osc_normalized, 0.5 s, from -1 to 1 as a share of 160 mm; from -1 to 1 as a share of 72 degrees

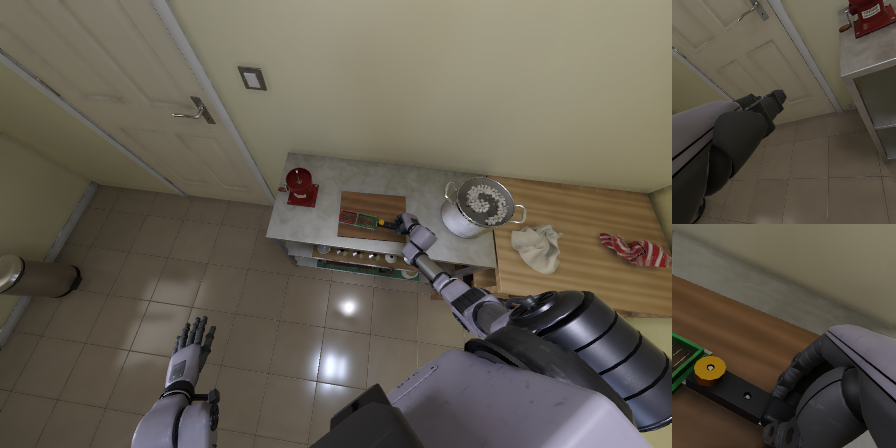R 369 -461 36, 18 18 -97, 73 -69 1, 19, tips 15 29 124, 22 63 125, 5 63 125, -12 63 122, -31 62 109. L 301 340 264, 0 0 -100, -99 15 0, 28, tips 55 -104 74, 30 -143 97, 5 -150 106, -20 -144 97, -44 -120 89. Base. Head -32 69. Camera 207 -29 1005, 31 -19 -93, -53 -85 0

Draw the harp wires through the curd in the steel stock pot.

[0.000, -0.001, -0.004, 0.000, 0.000, 0.000, 0.56, -0.045, -0.315, 0.176, 0.019, 0.196, 0.092, 0.000, 0.104, 0.044, 0.006, 0.050, 0.013, 0.018, 0.014, 0.002, 0.000, 0.000, 0.000, 0.000, 0.000, 0.000, 0.42, 0.000, 0.000, 0.000, 0.000, 0.000, 0.000, 0.000, 0.000, 0.000, 0.000, 0.000, 0.000, 0.000, 0.000, 0.000, 0.000, 0.000, 0.000, 0.000, 0.000]
